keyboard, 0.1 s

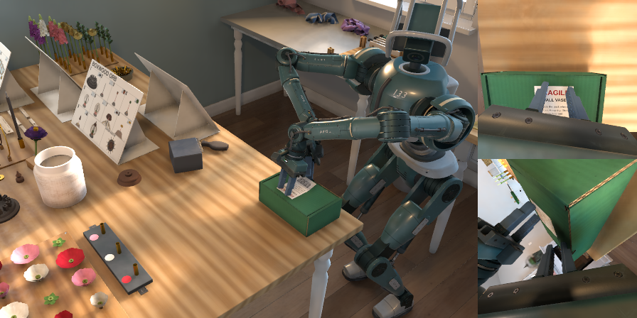R 241 1006 1341, -13 35 -93, 36 89 28, 14. L 152 1011 1273, -19 97 -14, -44 5 90, 35. Base. Camera 1109, 0 57 82, 100 0 0

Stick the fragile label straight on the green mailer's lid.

R> a1 r5 w17 i1 l1 L> d1 r6 w1
